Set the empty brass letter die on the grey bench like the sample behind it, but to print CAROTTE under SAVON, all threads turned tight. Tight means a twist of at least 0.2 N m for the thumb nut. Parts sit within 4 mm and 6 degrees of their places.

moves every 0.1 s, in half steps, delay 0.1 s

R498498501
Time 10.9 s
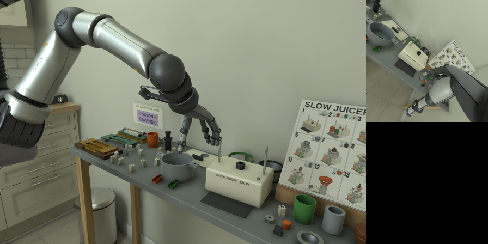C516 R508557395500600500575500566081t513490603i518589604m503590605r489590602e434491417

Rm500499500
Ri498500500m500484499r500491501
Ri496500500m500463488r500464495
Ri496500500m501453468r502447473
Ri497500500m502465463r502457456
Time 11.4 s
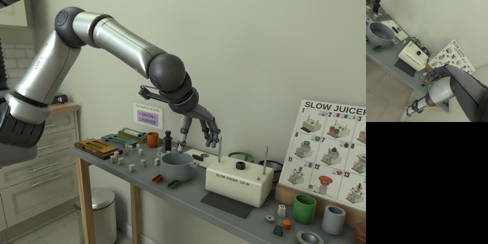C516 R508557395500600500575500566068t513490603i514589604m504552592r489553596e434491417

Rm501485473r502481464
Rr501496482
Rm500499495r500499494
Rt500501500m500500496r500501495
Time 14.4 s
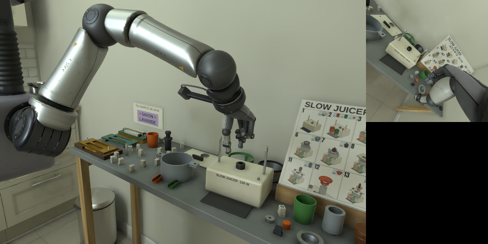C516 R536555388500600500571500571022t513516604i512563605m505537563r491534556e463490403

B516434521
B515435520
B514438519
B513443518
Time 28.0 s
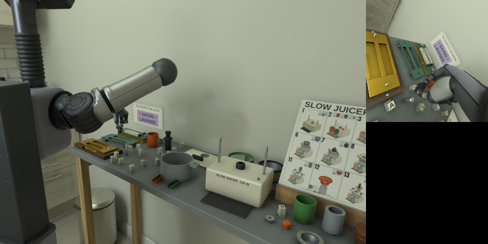C516 R429591532499600500519500598006t513525604i513551605m506538553r491536547e483521468

R482510508496512501500
R468522517490524501500
R443538532484542503500
R424550543480554504500
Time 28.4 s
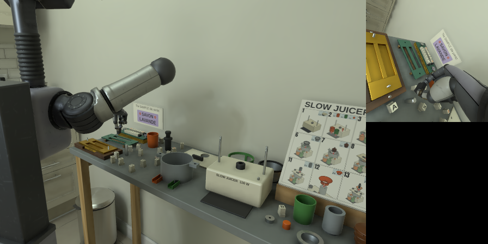C516 R426594534499600497528504596006t513525604i513551605m506538553r491536547e477520477

R415562543480560509500
R424566538482556510500e412544597
R451562523490538508500e443546563
R476550510495518504500
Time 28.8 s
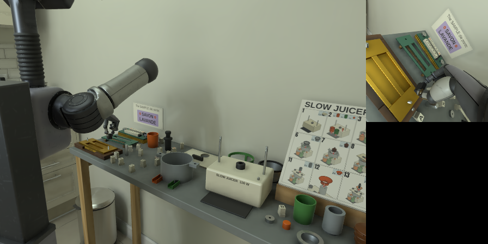C516 R412605541491599486558517580006t513525604i513551605m506538553r491536547e461526495

R492532501
hold
hold
hold
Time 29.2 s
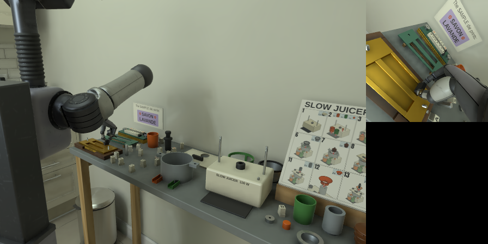C516 R410610542489598485562518577006t513525604i513551605m506538553r491536547e460528497

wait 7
R501498497
hold
hold
hold
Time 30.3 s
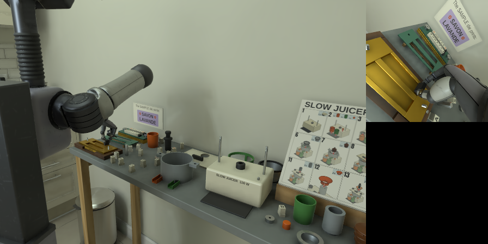C516 R411610541489598486561518577006t513525604i513551605m506538553r491536547e460528496

hold
R499502498
R503504495
R503506491
R503506491
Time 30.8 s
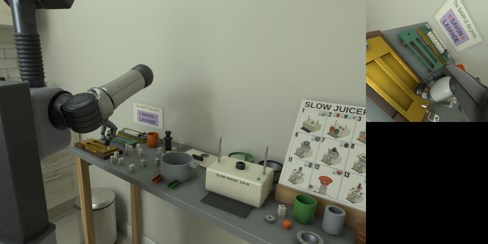C516 R411611541489598485561518577006t513525604i513551605m506538553r491536547e461528496

R503506495
R502506499
R501504502
R501502502502500499500
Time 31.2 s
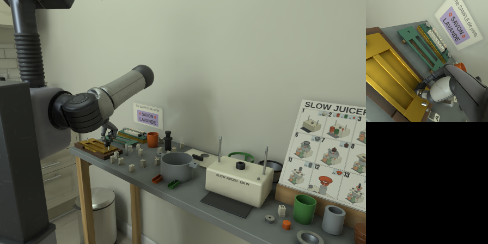C516 R412612540489598486561518577006t513525604i513551605m506538553r491536547e461529496

R499500503505500496500
R497500499510500492500t501515495i502488496
R497500497515500487500
R496502493518500485500
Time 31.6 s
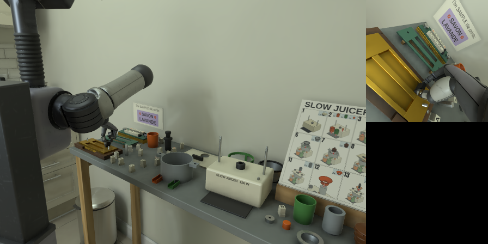C516 R412612541493599490562512578006t513525604i513551605m506538553r491536547e459528497

R494504494518500484500
R494506494515500489500
R496508495508500493500
R498508494
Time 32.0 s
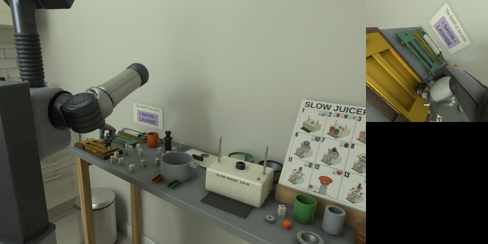C516 R412613540500600500563500578006t513526604i513551605m506538553r491536547e455527499

hold
hold
R497500499
hold
hold
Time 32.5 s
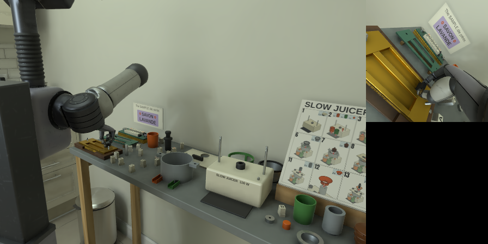C516 R412614540501600500562500578006t513526604i513551605m506538553r491536547e455528499

Rt501507498i501493498
Rt500499500i500499500
Rt500498500i500501500
Rt500497500i500503500
Rt500497500i500503500
